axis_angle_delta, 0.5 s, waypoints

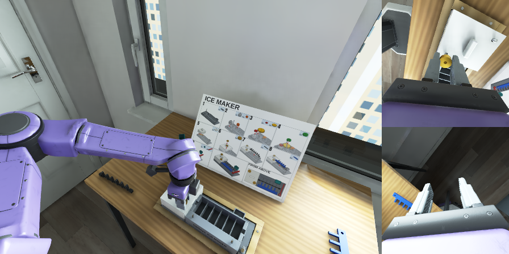R 308 -549 232, 23 -29 -93, -78 -62 0, 56. L 406 154 99, 0 0 -100, 100 -3 0, 25. Base. Camera 131 29 640, 73 27 -63, 34 -94 0

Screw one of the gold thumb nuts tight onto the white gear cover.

right position: 0.0 0.0 0.0
left position: 0.1 0.0 -2.1; gripper: 0.0
base: 0.0 0.0 0.0
